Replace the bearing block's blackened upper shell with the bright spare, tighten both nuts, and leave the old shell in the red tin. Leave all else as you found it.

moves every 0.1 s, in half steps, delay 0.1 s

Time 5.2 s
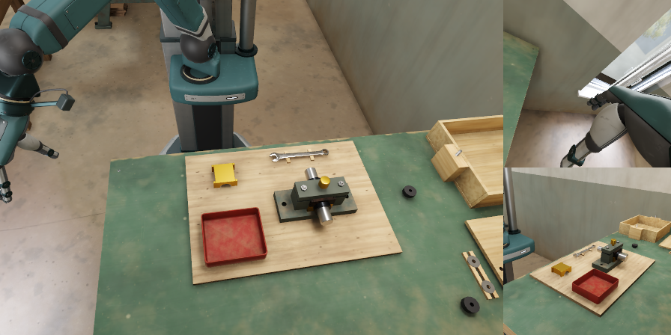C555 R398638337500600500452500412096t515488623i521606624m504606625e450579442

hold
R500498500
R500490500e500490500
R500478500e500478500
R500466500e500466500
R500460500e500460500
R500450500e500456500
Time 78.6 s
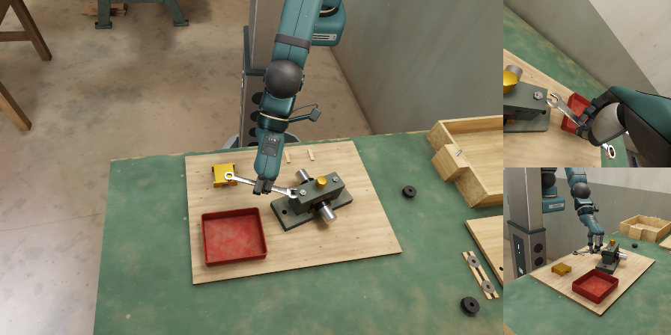C555 R517650342491600499481497402008t516534624i522557625m504557626e543540435

R514480504492504499500
R523482506488504498500
R530480505486504498500
R534480505485504496500
R534480505485504496500
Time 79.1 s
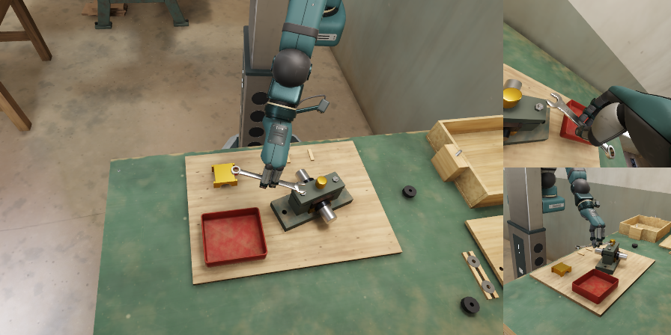C555 R521644343493599489478488403008t516534624i522557625m504557626e545536439

R527484506486502496500
R522486503488502498500
R514492502
hold
R502498500500500500500
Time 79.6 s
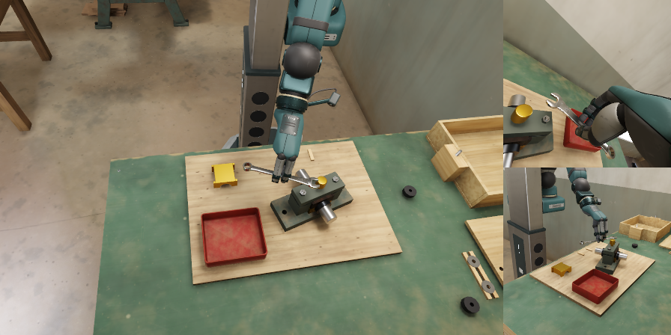C555 R527641344495598480476479405008t516534624i522557625m504557626e548533442

hold
B499500500
R500500500 B491500500
B477500500
B461500499
B449500499
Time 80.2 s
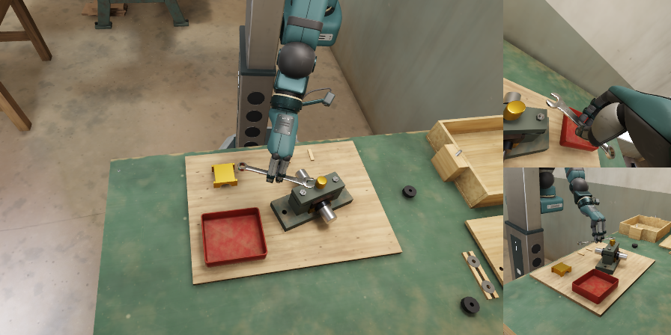C555 R522641343494598480476479405008t516534624i522557625m504557626e544533442

B445500499
B447500499
B456500499
Rt501519493m500490495 B471500500
B487500500
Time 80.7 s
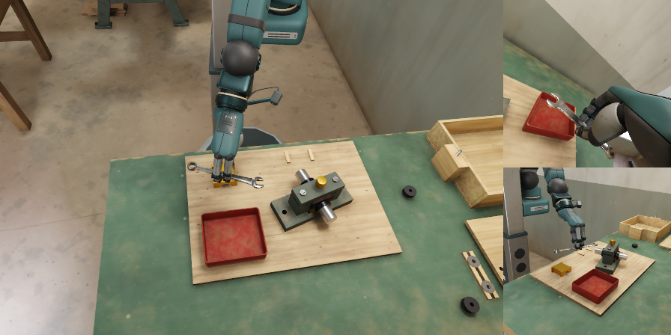C555 R495641343495598480476479405008t516534624i522557625m504557626e518533441

hold
hold
hold
hold
hold
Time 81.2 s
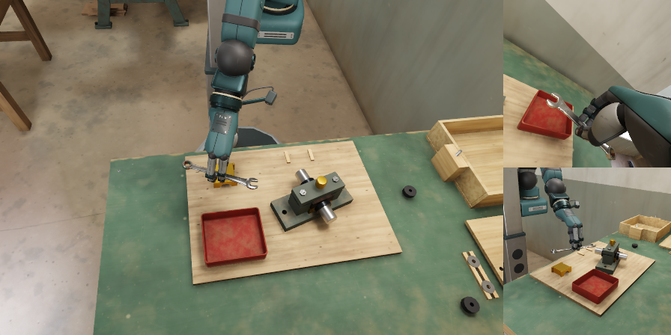C555 R493641343495598480476479405008t516534624i521557625m504556625e515533441

R504500501
R516502500505498497500
R533502499509496495500
R551504498511496492500
R563506498514494490500
